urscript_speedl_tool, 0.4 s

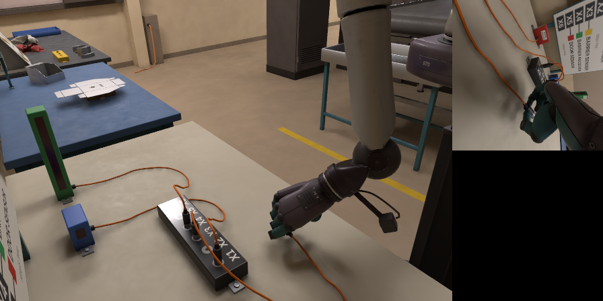R 88 485 537, -27 85 45, -88 -3 -48, 1, tips 18 34 106, 19 58 108, 7 43 67, -10 40 60, -21 39 54. Base. Camera 501, -3 48 88, 100 6 0

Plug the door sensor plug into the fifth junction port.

speedl(in_tool([-0.068, 0.031, -0.030, -0.22, 0.14, 0.59]), a=5)
rq_move(255)
set_thumb([-0.003, -0.021, 0.013])
set_index([-0.004, 0.016, 0.013])
set_middle([0.000, 0.001, -0.007])
set_ring([0.000, 0.002, -0.007])
set_little([-0.001, 0.003, -0.006])
set_base([0.000, 0.000, 0.000])
